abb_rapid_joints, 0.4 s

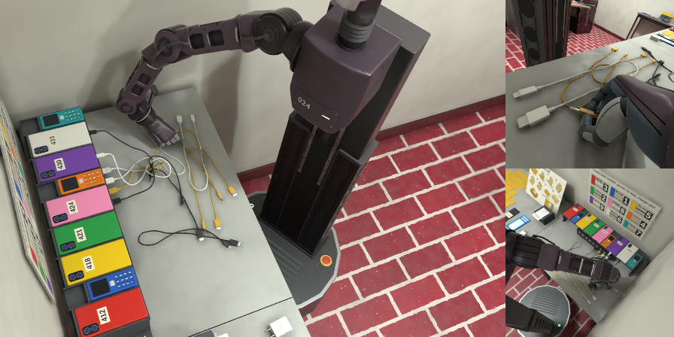R joints 23 59 -89 45 145 -67 -126, 165 -401 -2, -42 5 -91, 12 99 0, 1, tips 15 28 90, 15 47 92, 6 36 62, -8 34 55, -18 33 50. Torso joints 840. Base. Camera 922 264 1450, -48 -23 -84, -60 79 12
MoveAbsJ [22.7,59.1,-89.3,44.7,144.9,-67.0,-126.0], vmax, fine, tool0;
g_MoveTo 0.9;
Set_thumb [14.7,28.3,90.3];
Set_index [15.4,47.4,91.5];
Set_middle [5.6,36.4,62.3];
Set_ring [-8.3,33.9,55.4];
Set_little [-18.1,32.8,49.9];
Set_torso [839.5];
Set_base [0.0,0.0,0.0];

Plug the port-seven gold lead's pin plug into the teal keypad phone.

MoveAbsJ [22.8,60.1,-89.3,46.4,144.7,-66.5,-125.5], vmax, fine, tool0;
g_MoveTo 0.5;
Set_thumb [16.2,42.4,82.6];
Set_index [17.9,35.5,84.0];
Set_middle [5.6,36.4,57.2];
Set_ring [-8.3,33.9,52.1];
Set_little [-16.8,33.3,46.7];
